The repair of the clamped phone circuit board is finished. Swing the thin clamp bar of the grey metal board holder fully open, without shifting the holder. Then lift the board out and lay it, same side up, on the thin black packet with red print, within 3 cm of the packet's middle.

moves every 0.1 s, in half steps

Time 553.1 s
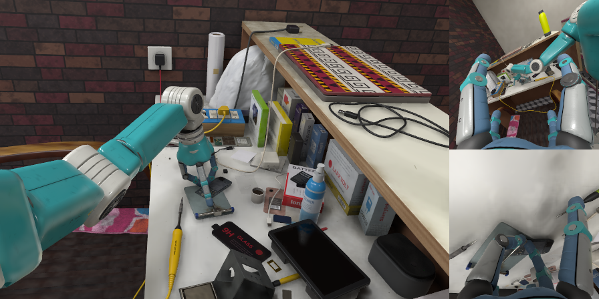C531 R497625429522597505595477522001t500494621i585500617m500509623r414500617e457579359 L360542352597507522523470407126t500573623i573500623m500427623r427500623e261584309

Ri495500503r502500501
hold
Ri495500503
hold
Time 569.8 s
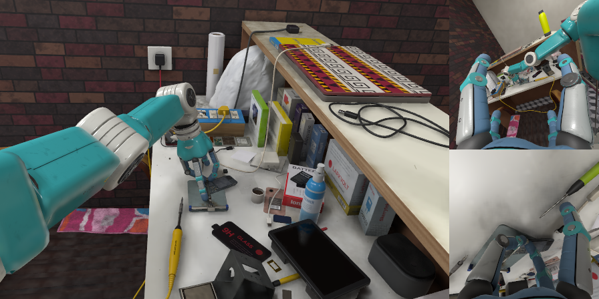C531 R499625433534594498594466501001t500496620i575500622m500511623r424500622e463566365 L360542352597507522523470407126t500573623i573500623m500427623r427500623e261584309

R494506499500498482500
R496508498500500484500
R496508498500500484500
R496508498500500482500t500517488m500461462
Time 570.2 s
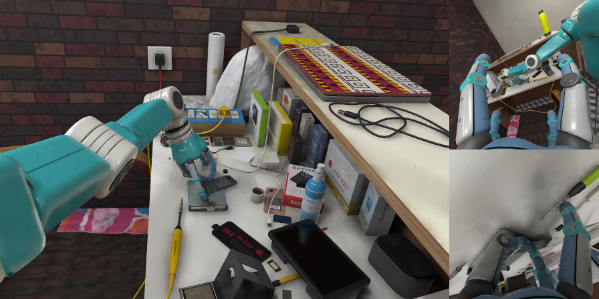C531 R498626433546589498589454501001t500498619i575500622m500512624r425500622e459569364 L360542351597507522523471407126t500573623i573500623m500427623r427500623e261584309

R497510496500500482500
R497510496500500484500
R497512496500500484500t500515490m500460460
R497512496500500484500
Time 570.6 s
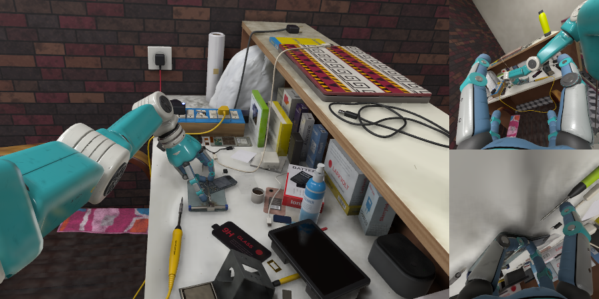C531 R498626433557582499582443500001t500499619i575500622m500513624r425500622e456572363 L360542351597507522523471407126t500573623i573500623m500427623r427500623e261584309

R497512496499500490500
Rt500513491m500459458
hold
hold
R499512494507500495500
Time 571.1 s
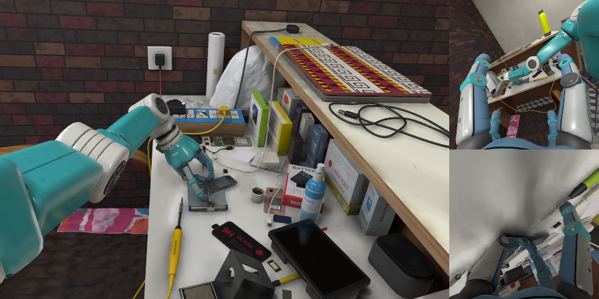C531 R498626433560580499580440501000t500499619i575500622m500513624r424500622e456571363 L360542351597507522523470407126t500573623i573500623m500427623r427500623e261584309

R499516492513500492500t500511492m500459456
R501520492515500490500
R501526490515500490500t500520483m500462465
R501532490517500494500m500467470
